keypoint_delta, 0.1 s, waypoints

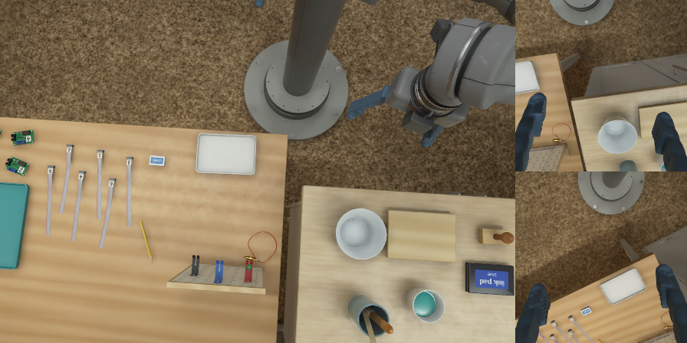R -65 591 413, 0 100 0, 93 0 -37, 124. L 230 616 161, 0 100 0, 93 0 -37, 124. Camera 1820, -1 99 12, 100 1 0

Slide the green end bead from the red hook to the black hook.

R500500500 L478505481464500514538501485
